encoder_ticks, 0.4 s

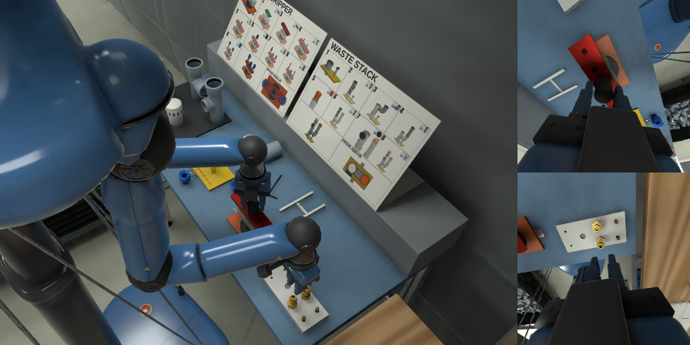R joints 34 -13 115 0 -103 -24, 309 -367 147, 0 0 -100, -17 -98 0, 19. L joints -45 17 77 0 -94 -94, 408 -108 124, 0 0 -100, -66 75 0, 39. Torso joints 795. Base. Camera -120 -689 1204, 44 47 -77, 72 -69 0
2430,1904,3359,2050,879,1780,19,1540,2241,2923,2049,980,977,39,795,0,0,2048

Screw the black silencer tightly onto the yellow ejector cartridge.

2430,1905,3359,2050,879,1780,19,1540,2239,2927,2048,979,1601,39,795,0,0,2048
